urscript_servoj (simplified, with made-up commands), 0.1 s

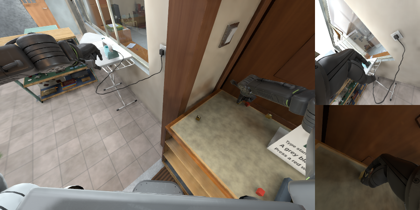R joints 92 49 -121 59 66 -60 92, 614 -509 35, 0 0 -100, 41 -91 0, 8, tips 13 25 104, 13 54 105, 5 36 59, -8 34 53, -17 33 48. L joints 128 72 -113 127 49 -58 69, 541 266 315, 47 -1 -88, -88 0 -47, 20, tips 12 -17 105, 12 -61 106, 5 -37 62, -8 -34 55, -18 -33 50. Torso joints 732. Base. Camera 131 3 538, 64 3 -76, 5 -100 0
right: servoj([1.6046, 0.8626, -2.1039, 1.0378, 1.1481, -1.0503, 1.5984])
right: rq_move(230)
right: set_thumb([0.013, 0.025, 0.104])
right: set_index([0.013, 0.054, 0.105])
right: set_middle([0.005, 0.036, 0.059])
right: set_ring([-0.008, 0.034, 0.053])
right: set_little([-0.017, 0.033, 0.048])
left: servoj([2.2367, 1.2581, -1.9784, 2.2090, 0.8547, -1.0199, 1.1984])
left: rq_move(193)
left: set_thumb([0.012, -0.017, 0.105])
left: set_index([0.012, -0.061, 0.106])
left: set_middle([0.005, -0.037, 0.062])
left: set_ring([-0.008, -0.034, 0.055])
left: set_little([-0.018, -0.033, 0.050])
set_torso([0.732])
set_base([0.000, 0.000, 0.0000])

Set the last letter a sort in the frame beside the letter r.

right: servoj([1.6308, 0.8755, -2.0985, 1.0579, 1.1480, -1.0738, 1.5871])
right: rq_move(255)
right: set_thumb([0.014, 0.038, 0.100])
right: set_index([0.015, 0.041, 0.101])
right: set_middle([0.005, 0.036, 0.057])
right: set_ring([-0.008, 0.034, 0.051])
right: set_little([-0.017, 0.033, 0.046])
left: servoj([2.2370, 1.2590, -1.9783, 2.2098, 0.8548, -1.0201, 1.1982])
left: rq_move(195)
left: set_index([0.012, -0.061, 0.105])
set_base([0.000, 0.000, 0.0002])
